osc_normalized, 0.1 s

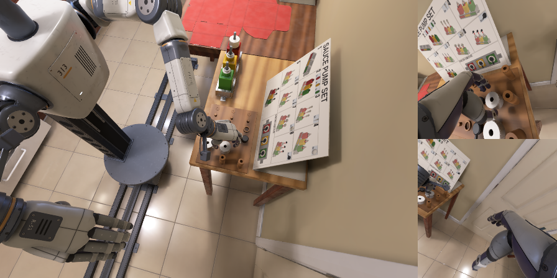R 430 -396 1194, 0 0 -100, 100 0 0, 96, tips 15 -12 123, 21 106 124, 4 106 125, -13 107 122, -28 104 102. L 627 -66 904, 0 0 -100, -91 -42 0, 52, tips 16 -13 124, 24 -80 125, 6 -80 125, -10 -40 66, -21 -39 59. Base. Camera 656 -356 1626, -12 38 -92, 97 23 -3

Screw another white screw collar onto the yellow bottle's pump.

[0.000, 0.000, 0.000, 0.000, 0.000, 0.000, -1.00, 0.000, 0.000, 0.000, 0.000, 0.000, 0.000, 0.000, 0.000, 0.000, 0.000, 0.000, 0.000, 0.000, 0.000, 0.000, 0.002, 0.002, -0.037, 0.000, -0.001, 0.007, -0.10, 0.000, 0.000, 0.000, 0.000, 0.000, 0.000, 0.000, 0.000, 0.000, 0.000, 0.000, 0.000, 0.000, 0.000, 0.000, 0.000, 0.000, 0.000]
